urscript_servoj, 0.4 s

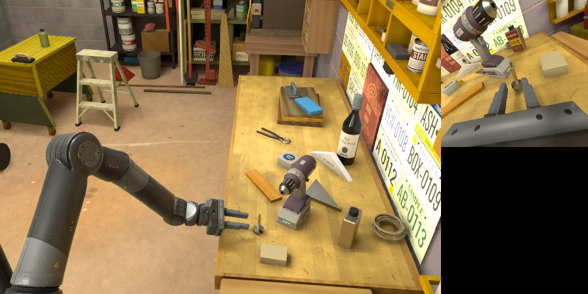R joints -89 47 -28 109 75 -48 170, 480 525 56, 97 13 -22, 10 -98 -17, 32. Camera 482 -394 939, -7 83 -55, 100 9 0
servoj([-1.5507, 0.8208, -0.4961, 1.8991, 1.3170, -0.8366, 2.9661])
rq_move(181)

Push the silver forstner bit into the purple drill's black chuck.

servoj([-1.5090, 0.8556, -0.5017, 1.8556, 1.2877, -0.8097, 2.9837])
rq_move(204)
